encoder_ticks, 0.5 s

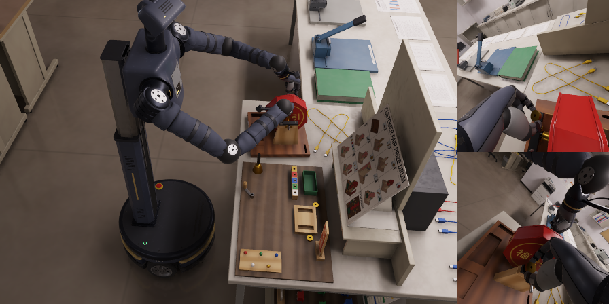R joints 57 10 -60 73 76 -61 -44, 565 96 182, 12 13 -99, 1 99 13, 8, tips 15 32 125, 15 65 126, 7 45 63, -10 43 56, -22 42 51. L joints 51 39 -52 93 32 -90 87, 615 258 184, 2 -21 -98, -70 -71 14, 10, tips 15 -29 124, 15 -64 125, 6 -44 65, -10 -42 58, -21 -41 53. Torso joints 756. Base. Camera 425 -1412 1535, -4 69 -73, 100 8 2
2693,2156,1363,2874,2910,1354,1542,8,15,32,125,15,65,126,7,45,63,-10,43,56,-22,42,51,2625,2494,1460,3103,2414,1023,3035,10,15,-29,124,15,-64,125,6,-44,65,-10,-42,58,-21,-41,53,756,0,0,2048

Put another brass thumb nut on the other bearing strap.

2724,2123,1355,2812,2928,1301,1549,0,16,43,122,17,54,123,7,45,63,-10,43,56,-21,42,51,2640,2474,1425,3101,2364,984,3038,0,16,-37,122,16,-57,124,6,-45,64,-10,-43,56,-21,-41,52,756,0,0,2048
